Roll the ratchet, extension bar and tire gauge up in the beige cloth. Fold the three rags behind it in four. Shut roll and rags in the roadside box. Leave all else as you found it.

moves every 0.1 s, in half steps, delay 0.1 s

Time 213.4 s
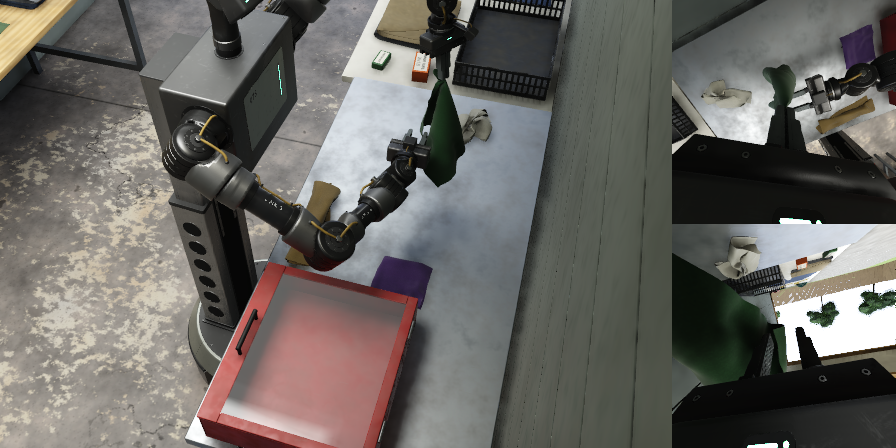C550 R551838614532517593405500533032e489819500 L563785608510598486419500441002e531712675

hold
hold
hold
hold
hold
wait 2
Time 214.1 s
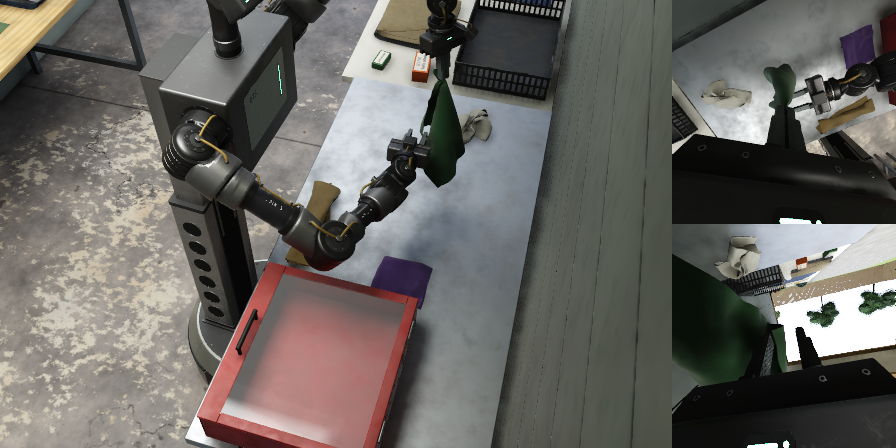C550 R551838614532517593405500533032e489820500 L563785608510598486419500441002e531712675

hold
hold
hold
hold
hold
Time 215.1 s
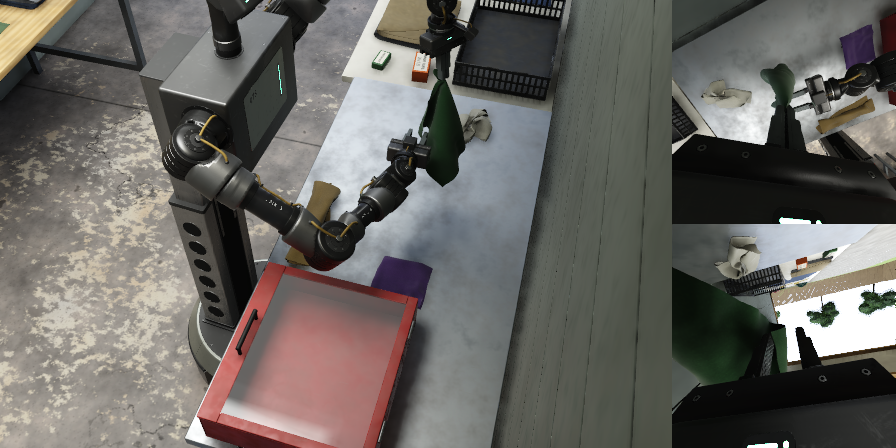C550 R551838614532517593405500533032e489820500 L563785608510598486419500441002e531712675

hold
hold
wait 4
R502500504
R503500508500500500496
R503502508
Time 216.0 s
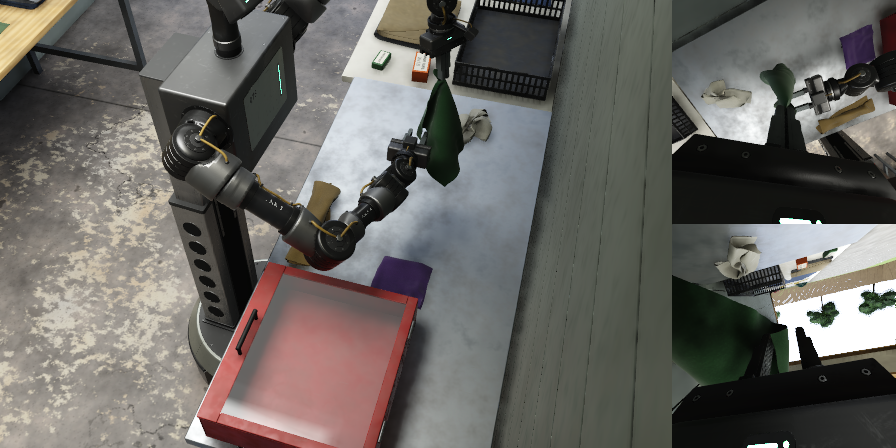C550 R551838615532517593405500533032e489820500 L563785608510598486419500441002e531712675

R503502506500500500486
R504502504
R504500504500500500491
hold
R502500500500500500495
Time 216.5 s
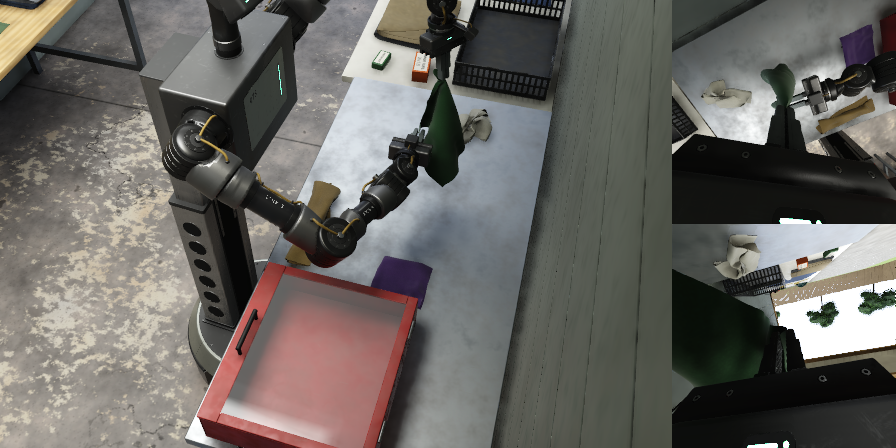C550 R552839616532517593405500533008e490820502 L563785608510598486419500441002e531712675

R504500498
hold
R502498498
hold
hold
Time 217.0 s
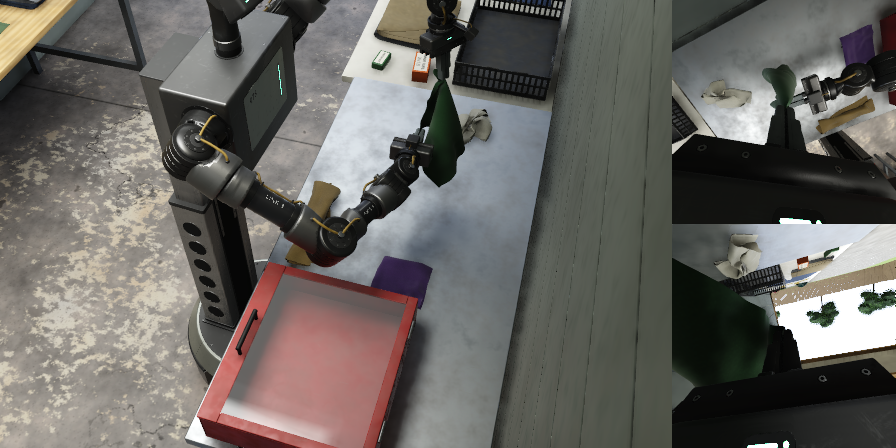C550 R553839616532517593405500533002e490819502 L563785608510598486419500441002e531712675

hold
hold
hold
hold
R495500488496500502500e503486486
R490500475490500503500 L498500498
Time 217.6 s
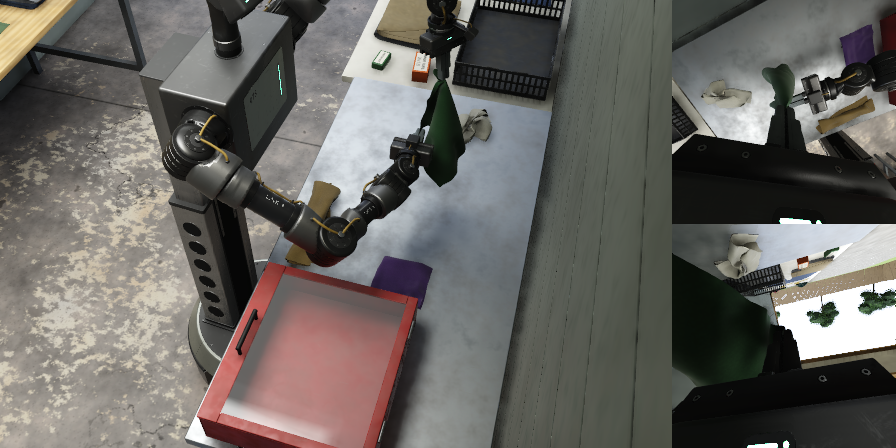C550 R553839616532517593405500533002e490819502 L563785608510598486419500441002e531712675

R489498465486500505500 L498500496
R487496463486500505500 L496500496
R488494457483500507500 L496500496500502500500
R484494454481500506500 L496502496
R484492450479500506500 L498504496
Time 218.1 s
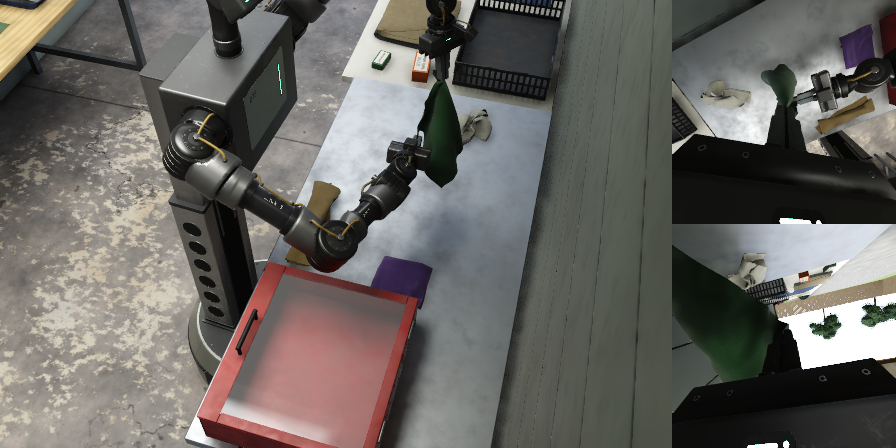C550 R550838607531530590406500533002e491812494 L562785607510598486419500442002e531712675

R485490446477500508500 L496504496500502500500
R485488444475498508500 L497506494
R483486442475498508500e509430465 L497508494500502500500
R483486442473500510500 L496508496500502500500
R485484442473500510500 L496510496
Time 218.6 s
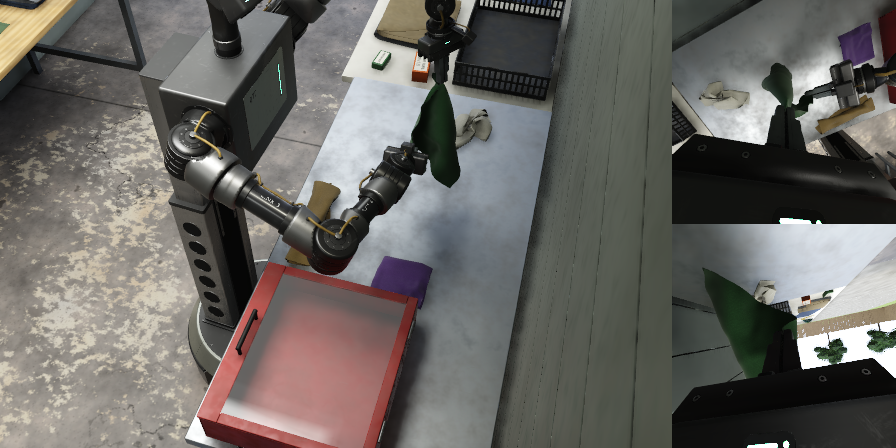C550 R546836593529549582406500533002e492798483 L562787606510598486418500443002e532712674

R485482440471500509500 L496512496500502500500
R487480441471498511500 L495514493
R487478441471498511500 L495516493500502500500
R489478443471500511500 L497518494500504500500
R489478447469500509500 L497518494
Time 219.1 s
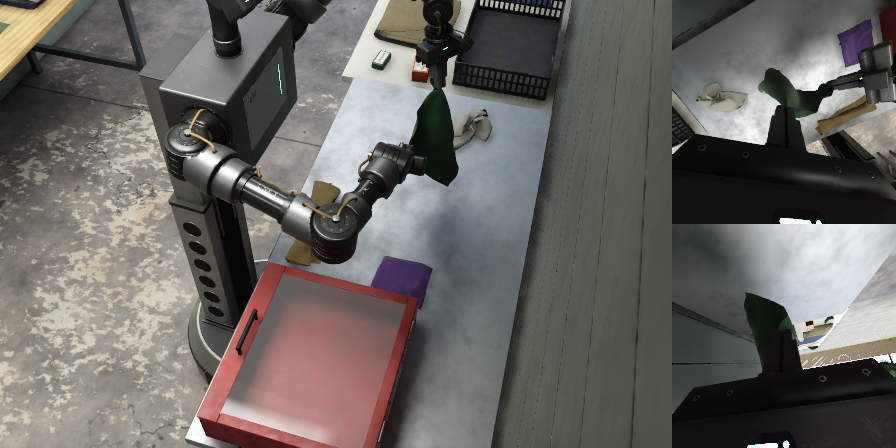C550 R542831577523571567406500533002e493779478 L561790604509599486417500444002e534714673

R490476449469498509500 L497520494
R492474449469498511500 L494522495500502500500
R494474451471500511500 L494524495
R496474455471500509500e506428525 L497524494500502500500
R496474459471500509500 L497524494
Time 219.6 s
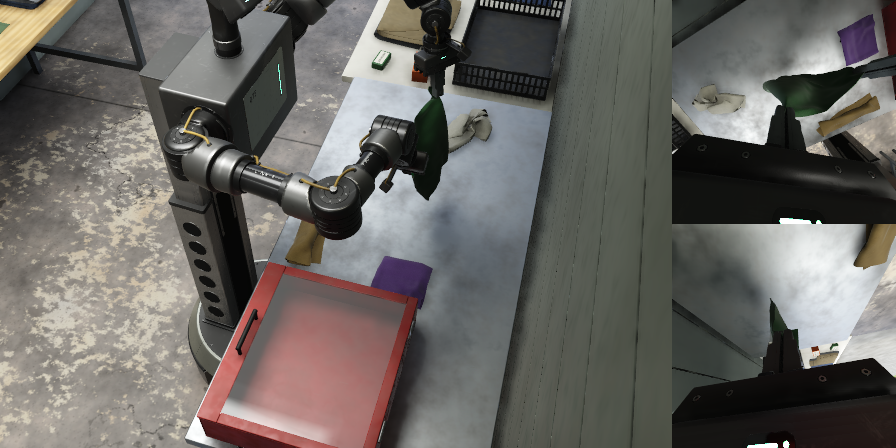C550 R539824563516588546406500533002e495761480 L560796603509599486416500446002e536716672

R497474464473500510500 L497526494500502500500
R499474468475500510500e504434541 L496528496
R500476472475500510500e500426544 L496526496500502500500
R500478474475500508500e500428550 L496526496e507508495
R502478478477500508500e498436550 L496524496498502500500e505506494
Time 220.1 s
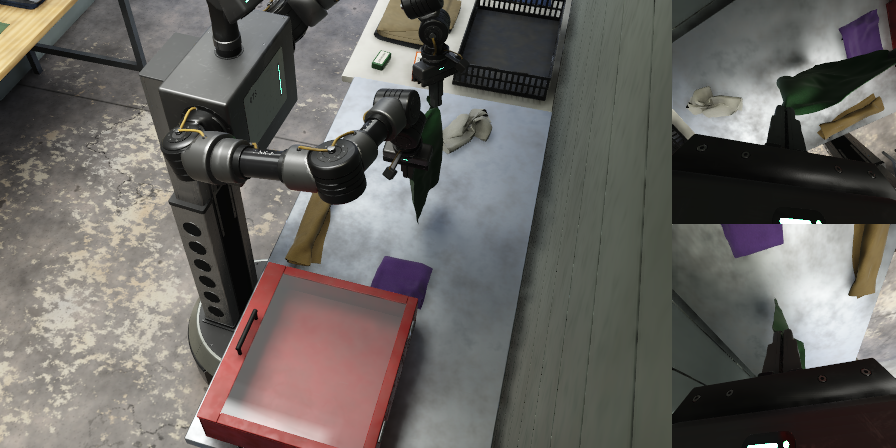C550 R539818554508597524406500533002e496743489 L559803601509599486415500447002e539720670

R504480480479500506500e495442552 L496522496e506510497
R504482482481500506500e496450550 L496522498500502500500
R503484486484500505500e498462546 L498520498
R503486490486500505500e498468542 L498518496500502500500
R503488492488500505500e497474536 L498516496
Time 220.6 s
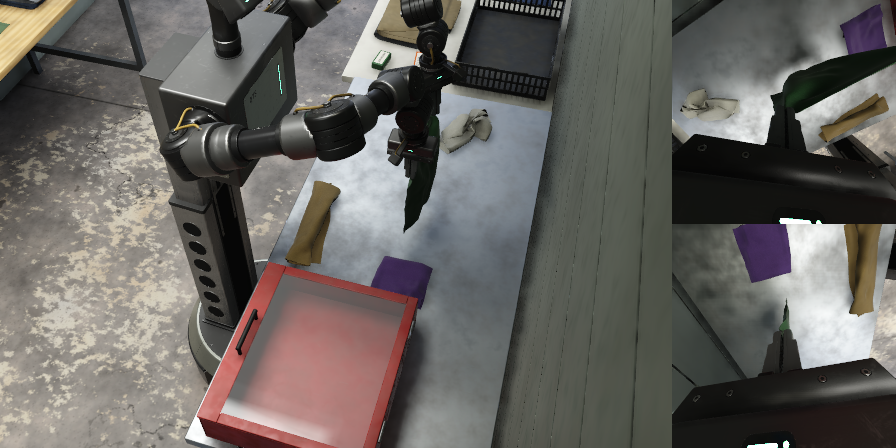C550 R540812549502600506406500533002e495729502 L558809600509599485415500448002e540722669

Re498486522
R500496498
hold
hold
L500500500
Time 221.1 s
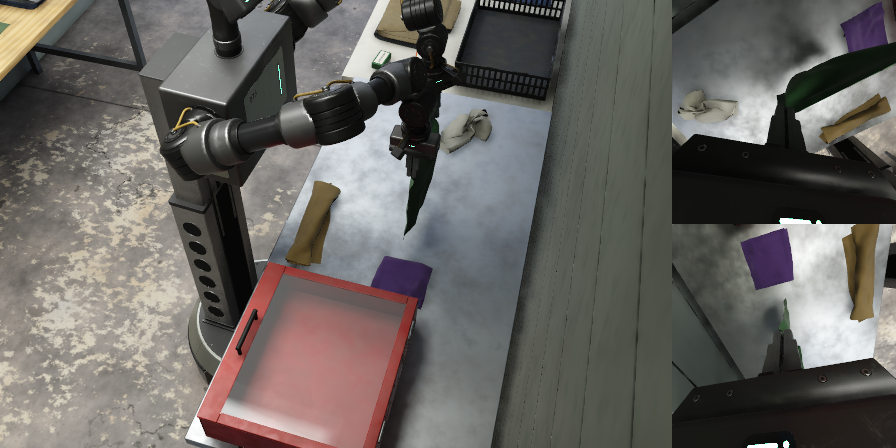C550 R540811548500600500406500533002e495726507 L558811600508598485414499448002e541723668

hold
hold
hold
hold
hold
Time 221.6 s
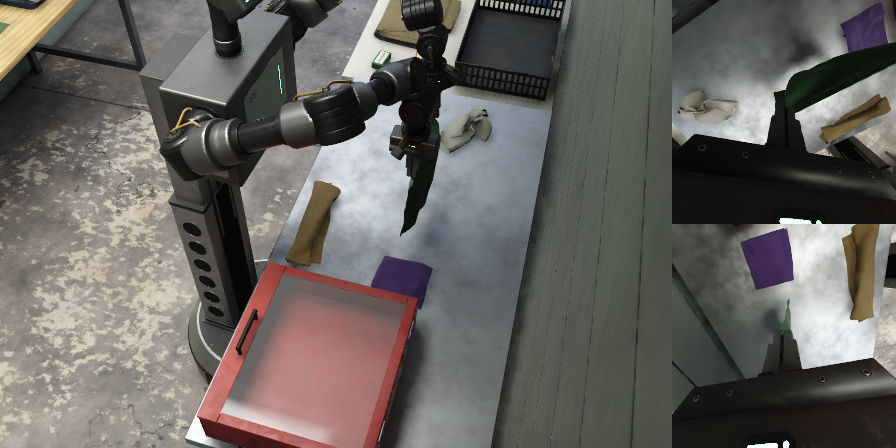C550 R540811548500600500406500533002e495726507 L558811600508598485414499448002e541723668

hold
hold
hold
hold
R428502524502498504500 L428500524502500502500
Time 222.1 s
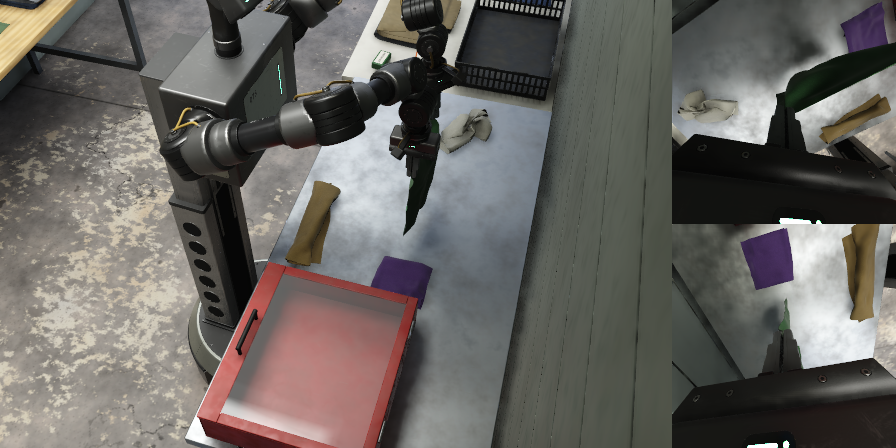C550 R540811548500600500406500533002e495726507 L558811600508598485414499448002e541723668

R368500543501498506500 L368500545503500506500
R384496536502500504500e486490475 L384496540
R438494519 L438496521502502504500
R475500508502500504500 L475500508e494492503
R490504503 L490504505502500504500e494492503
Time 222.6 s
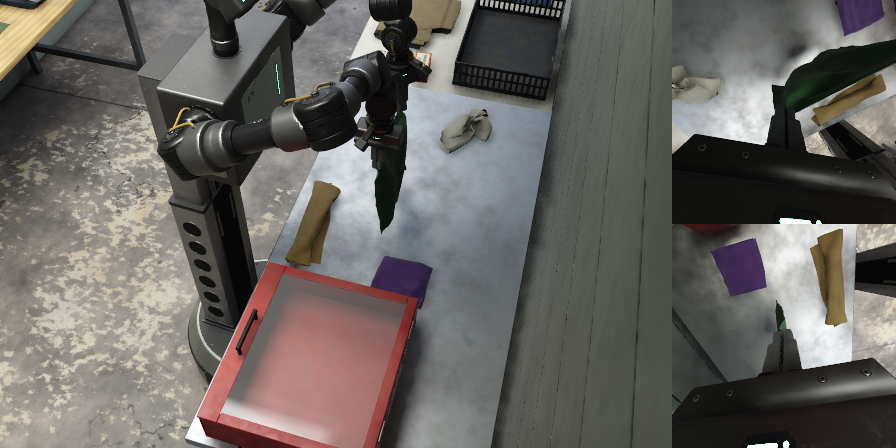C550 R519810555497600501406497533002e493724502 L537811607506599486414498449002e538722674

R488504503 L490502505e496494504
R481498506500500502500 L481500506e498498504
R475496508500500502500 L475496508500500502500e496496504
R475498508500500502500 L475498508
R481500506502500502500 L479500506
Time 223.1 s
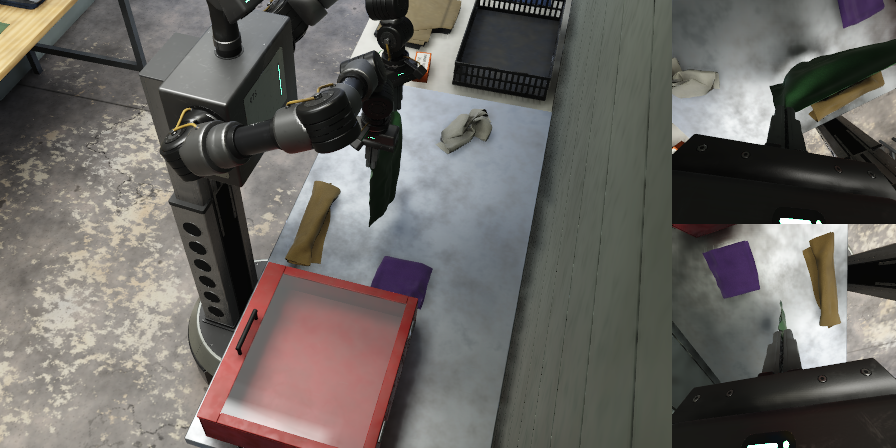C550 R515811556495600502406495533002e492724501 L533811609504599487414496448002e537720675

R484502505 L484502505502500502500
R484500505 L486500505
R482500504500500502500 L481500506502502502500
R479498506 L479498508
R479500508500500502500 L479500508500500502500
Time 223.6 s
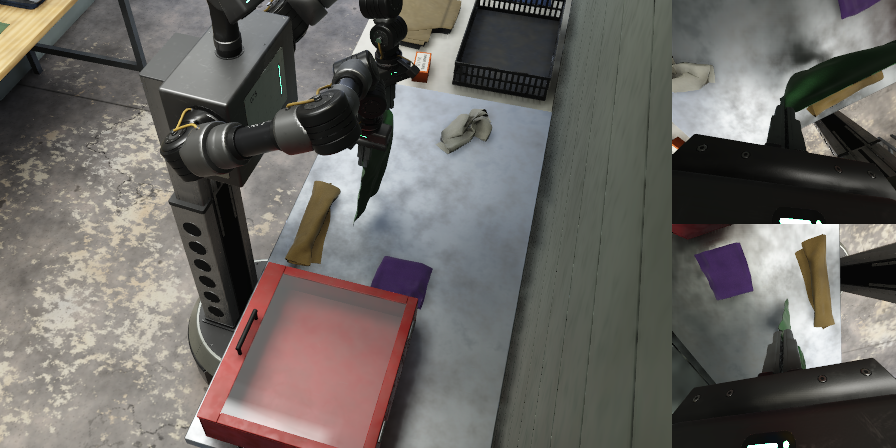C550 R510811558493600502406493533002e492724501 L528811610502599488414496449002e536719676

R481500506 L476502502502502504500e489478491
R481500506502500502500 L468508497505508507500e456422454
R480500504502500502500 L470506501505504507500e412372426
R503510494 L510502499498496498500e417394438
R579540471498500496500 L595528474491494489500e516512479
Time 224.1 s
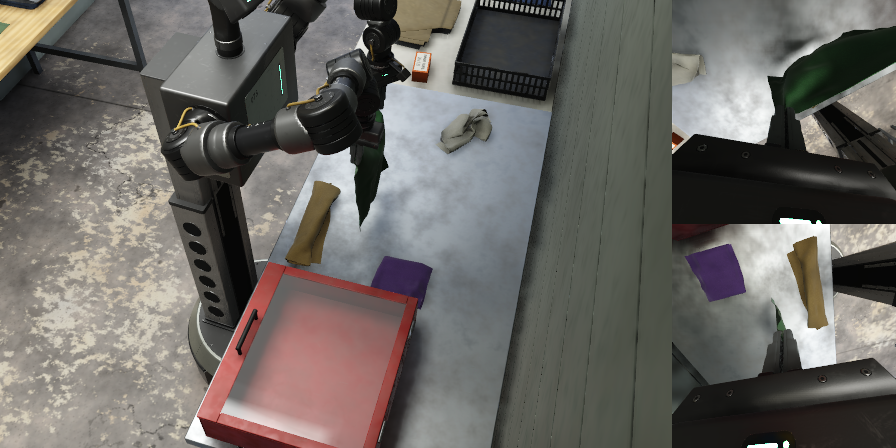C550 R506811560492600503406491533002e492724500 L522813612498600491413494450002e527705667

R645580454497500492500 L655574455491498487500e610624504
R650624457497500492500 L652626461495498492500e624656487
R621654467497500494500 L621656470497498494500e596644462
R589658470497500492500 L587658472499500492500e572632452
R567628470497500490500 L565626470499500490500e553620465
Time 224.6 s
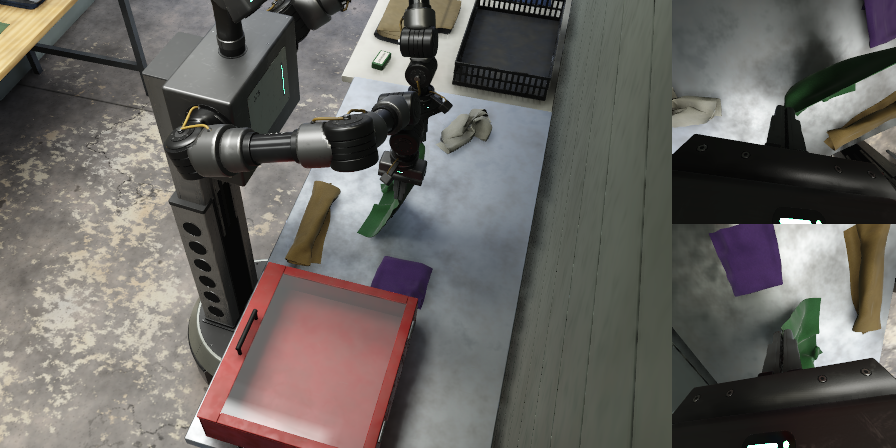C550 R536839550496600501406496533002e501741503 L554840602505599485414497448002e544726661

R559594471497500488500 L559592473497500488500e539616491
R558560479497500488500 L558560481497500490500e525596508
R555538487 L555542487497500494500e515572507
R551524488499500494500 L549528488497500494500e508548501
R543518486499500494500 L541518486499500494500e506542501
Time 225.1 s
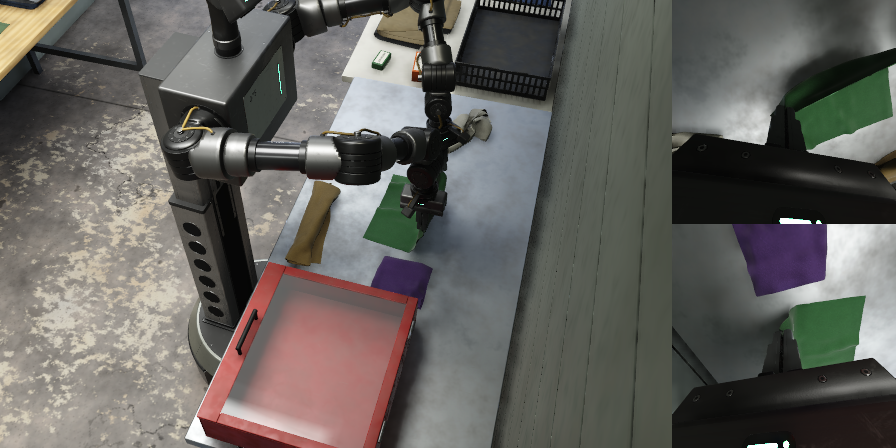C550 R551859544503600498406504533002e506759510 L569859596513598484414502449002e554753657

R535510485499500494500 L533508485499500494500e504532498
R529506487499500494500 L529504487499500494500
R525506490 L527506490
R523506494 L523506492
R516504495500500498500 L514504495
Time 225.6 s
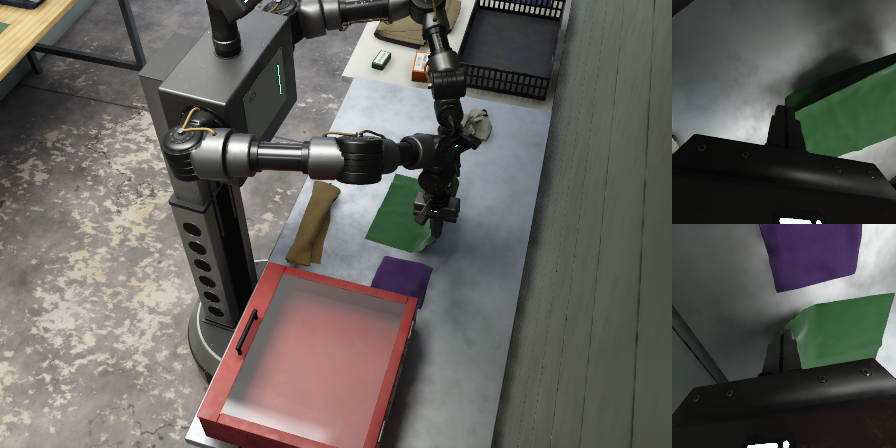C550 R559861541507600497406508533002e507763514 L578862593517597483414505449002e555760656

hold
hold
hold
hold
R487500507499500494500 L490500505498500500500
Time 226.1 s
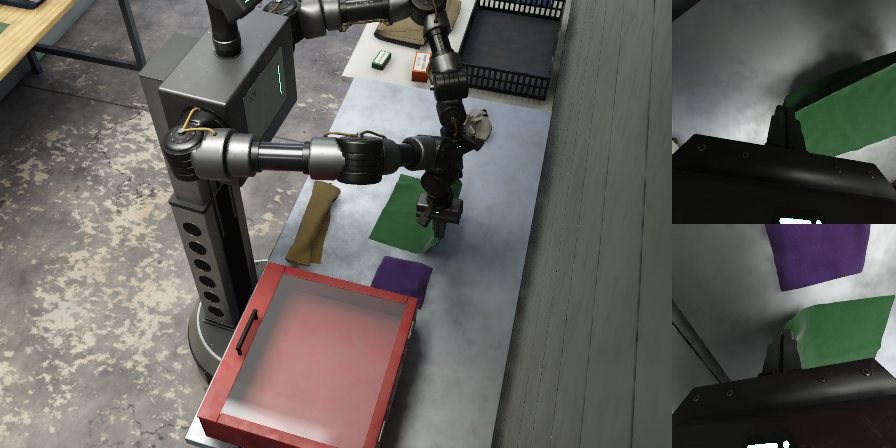C550 R561862540508600498406508533002e507764514 L579862593517597482414505449002e555760655

R473502512499502488500 L477502510498502502500
R458502516500502482500 L463502515496504504500
R448500522500502478500 L452502518496504504500
R442502525498502476500e492488471 L450504522494504503500
R442508525498502476500e495496484 L452508522494506503500
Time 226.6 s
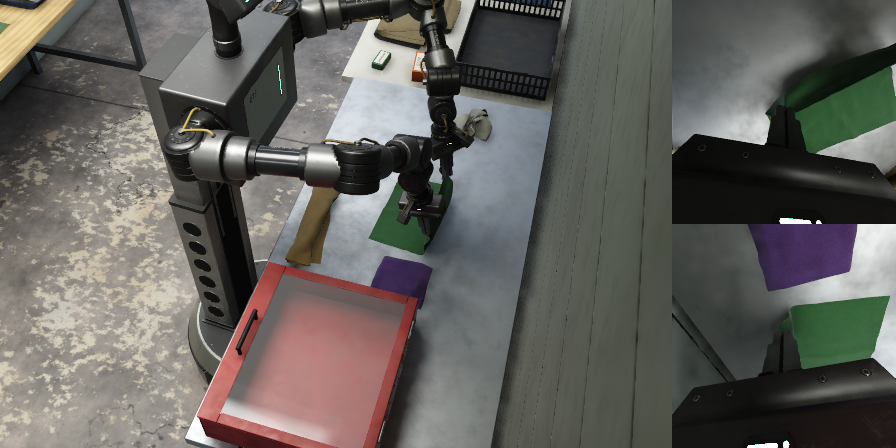C550 R551862544522597496409522534002e506762506 L571862596514597479413502450002e554761661

R446516525500504478500e500506498 L454516522496506502500
R448524524500504480500 L454522522496506500500
R450528522500502480500 L454526520496506498500e495534534
R450532520500502480500 L454532518494506497500e493544539
R450532520498504480500 L456534518e493544534
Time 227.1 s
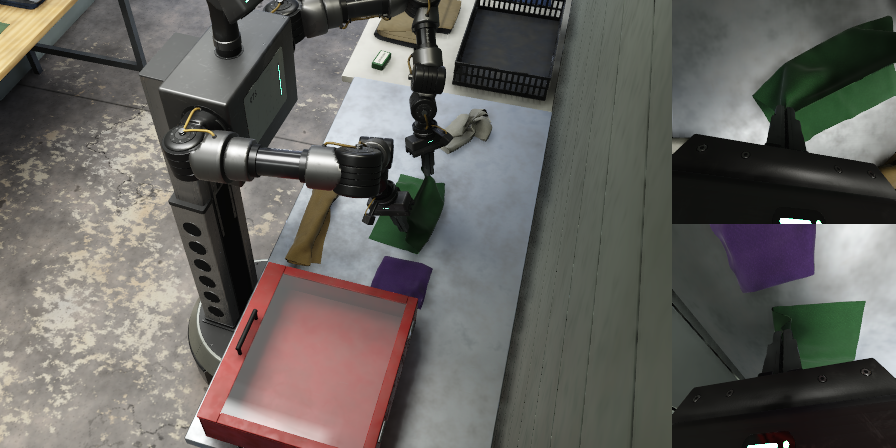C550 R537868551541591495416540536002e506764506 L558868602513596474411500455002e553765670

R452534520498504480500e507558537 L458534518498504500500e496536524
R454538520500502480500e503574532 L458536518498506500500e492532519
R456540518500502480500e502574544 L460538517500506500500
R456538516500502480500e498564568 L461538515500504500500
R460532517500502482500 L465536515
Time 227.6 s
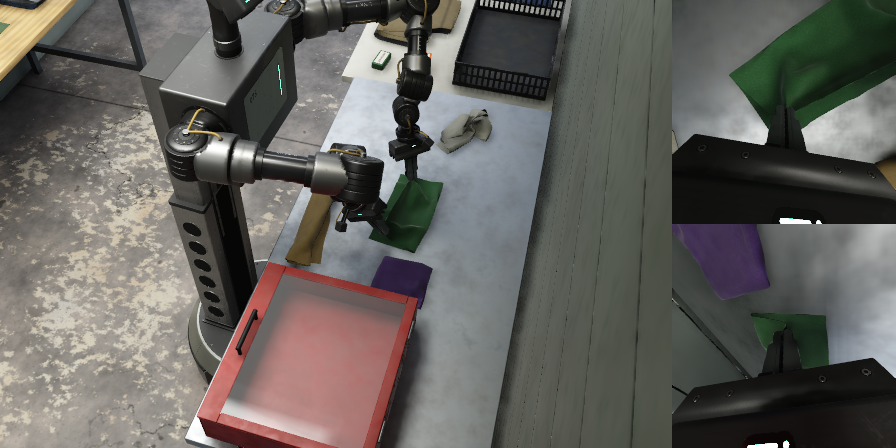C550 R525877556557582493426555538002e507780515 L548877606512595472409500459002e551775676

R471526513499502486500 L473530514
R481518510499502490500 L481520508
R492510503499502494500 L490510503
hold
hold
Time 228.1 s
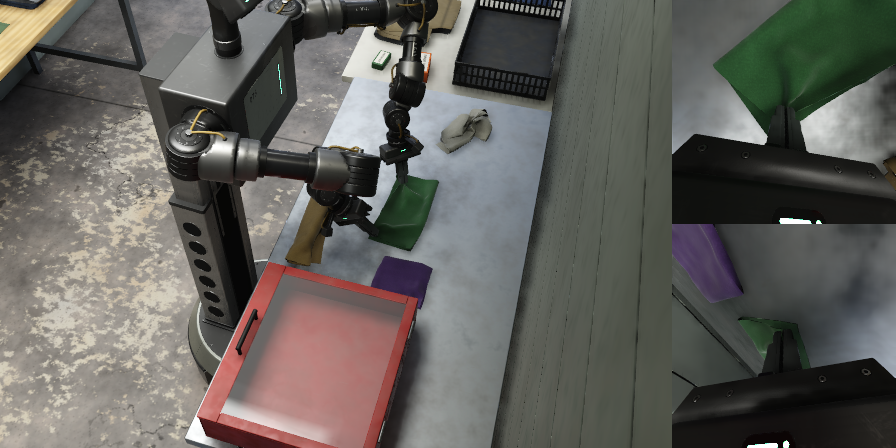C550 R520882559565576492432562539002e506790529 L542883609512595472409500459002e550781678

hold
hold
hold
R496500498 L496504502
R494502497500500498507 L494506503500500500511e495512508
R494500497 L493504505e495512514
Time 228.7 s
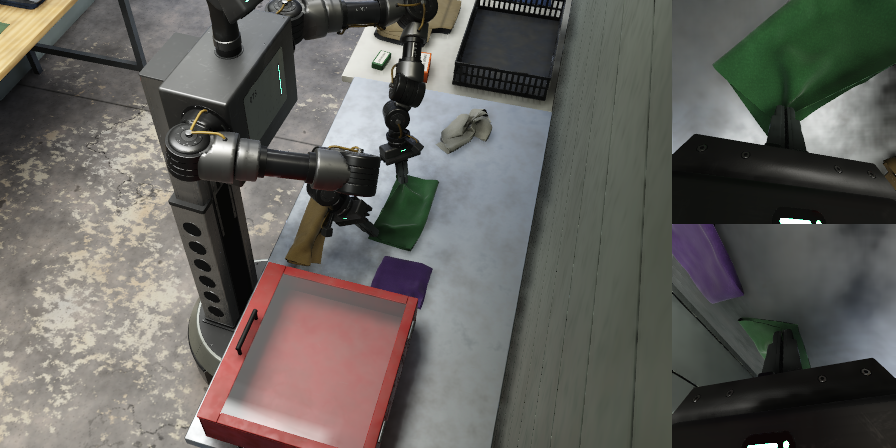C550 R519882559565576492432562539002e506791530 L542883609512595472409500459002e550781678

R496498500500500500512 L497502508500502500517
R496496498 L497502508
R496496498e501490510 L499500506500500500512
R496498496e501490512 L499500506
R493498493e501492512 L501500506500500500503
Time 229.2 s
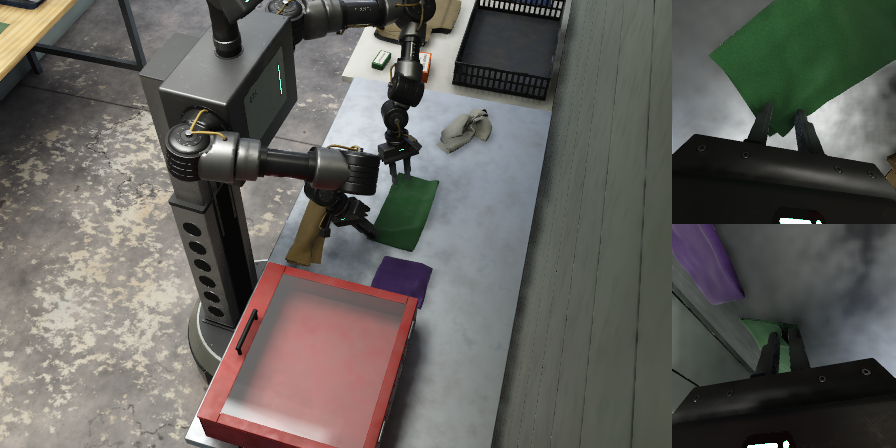C550 R518882558565576492432562539014e506790531 L541884611512595472409499460037e549783681

R487498487e501490516
R483496482e502482524 L502498502
R480496474e502482524
R480492472500500502500e501482514 L500496500
R486486479501498508500e504470482 L500490500502498500500
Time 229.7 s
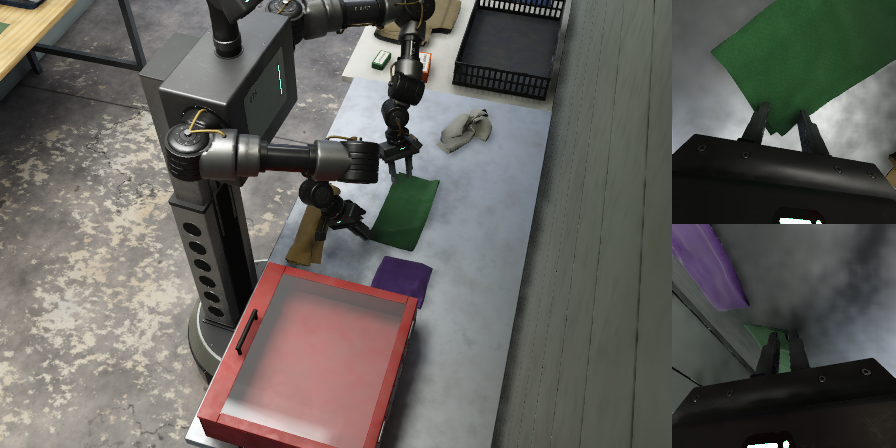C550 R515881554565576492432562539014e507787536 L542884612512595472409499460040e549783682

R493480487503494514505e508458436 L500484500
R497466484502492522500e507454370 L498478498504496500500
R502450478504488528508e494442335 L500474496504494502500
R504440472505482531500e479428331 L501474494506492503500
R503436470506478529504e469428351 L501476494506488505500
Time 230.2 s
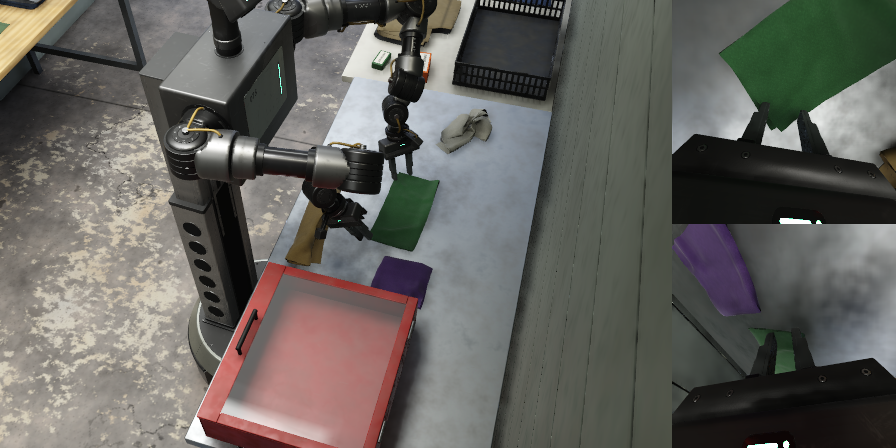C550 R513874549553585496422551536022e507776515 L542879612512596474410500457040e550779680

R505432464504476524500 L501476490506484505500
R506432456502472522504 L501480486508482505500
R507430446502470522500 L500482480508480505500
R504430436502472522504 L502480474508480503500
R502430428502472522500 L503484470508480505500
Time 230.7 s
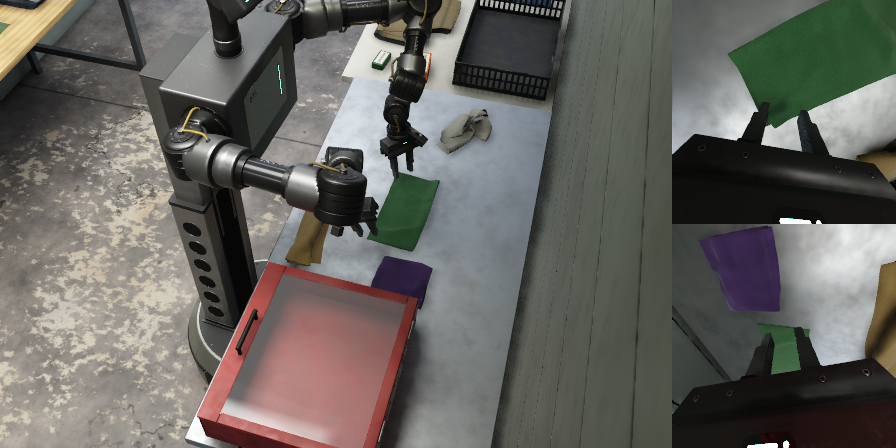C550 R514857538532594507406531517030e495758481 L542874609512597481417499444040e553773671

R499434426502472520500 L503488468508480505500
R493442423500472518500e431450438 L501494470507478507500
R487452421501470514505e432460446 L501498468507476507500
R485460414501468510500e429472444 L501500466505474507500
R482464408501468506500e425478445 L499502464505472508500
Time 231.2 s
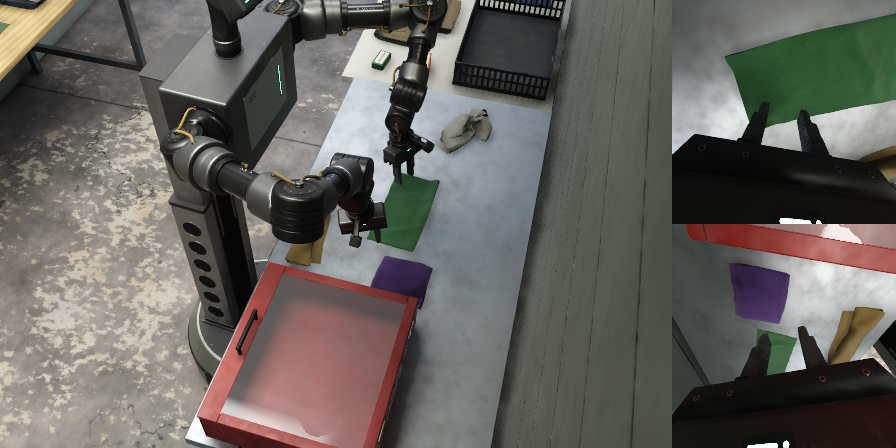C550 R513840519513598515401514492039e476744461 L542871600509599490430499429040e555770656

R478468406501470506500 L497504462505472508500
R476470404501470506504 L499506462505474507500
R474474403500472504500 L499508464505476507500
R474478403500474504500 L499510464505478507500
R474482409500476504500 L499510464503480506500
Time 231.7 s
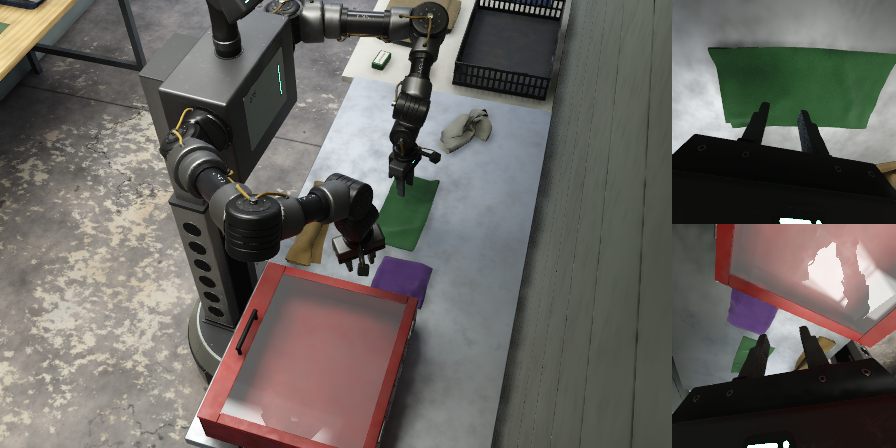C550 R507832493504598519407510465043e456740449 L542872590504600496449499414040e555771642

R475486418502478504500e456508476 L499508466503482506500
R480490434500482502500e467510483 L500508474504486504500
R486494457500488502503 L499506484502490502500
R494496479 L501502492
R498498496
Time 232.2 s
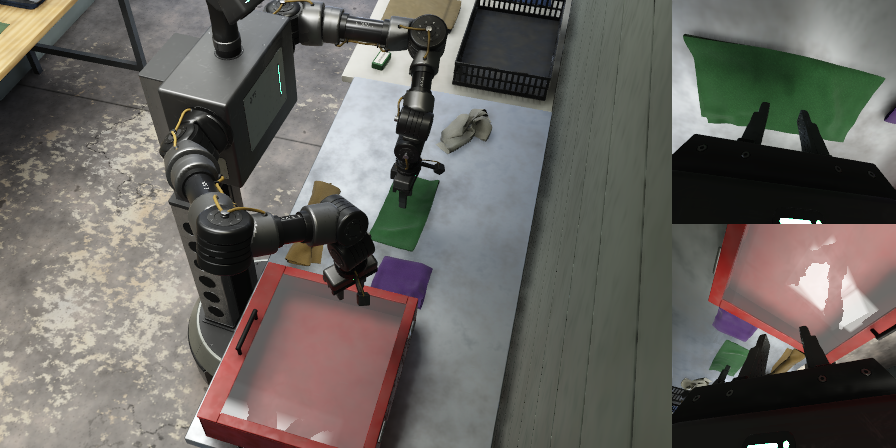C550 R501829474498598520414508449046e446741443 L542875583500600500463500407040e554774633

hold
L500500502
hold
hold
R500500498 L500508500
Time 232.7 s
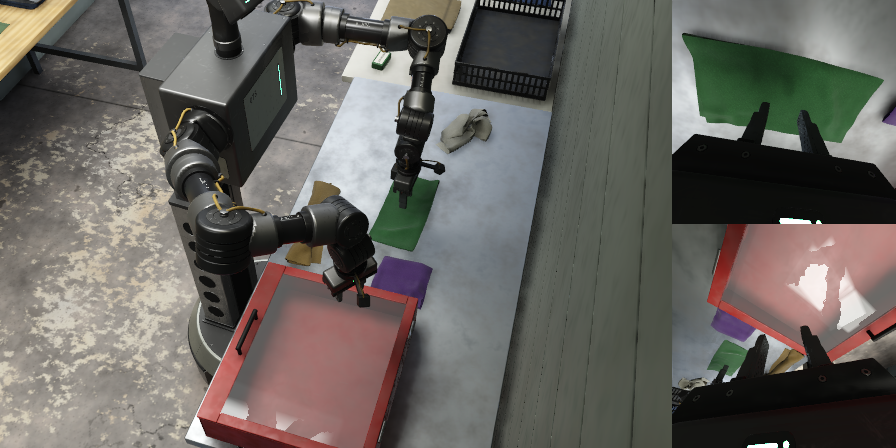C550 R501828473497598520414508449046e445741443 L542875583500600500463500407040e554774633

R498500498 L498518500
R498500498 L498528502
R498500496 L498534502
L498534500e497520492
R498500496 L498532500
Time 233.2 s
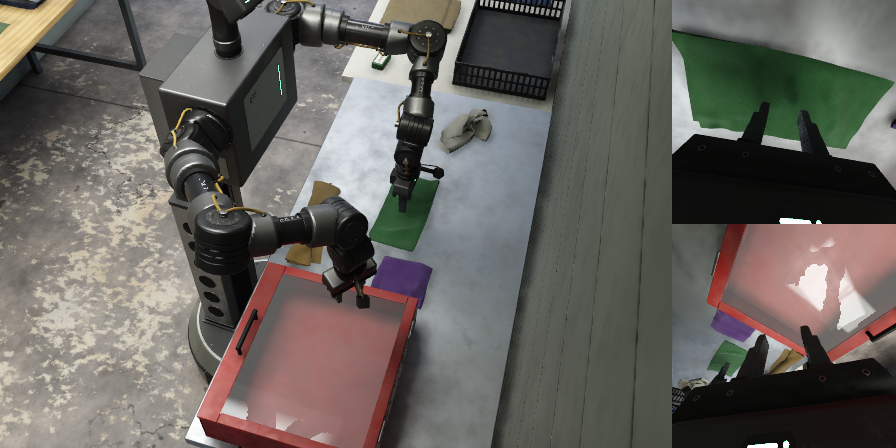C550 R500829473497598520414508449046e445741443 L542880583500600500463500407040e553778633

R498500496 L498524500
L500516500500500500495
R498498498 L500508500
R498498496 L500504502500500500493
R500500496
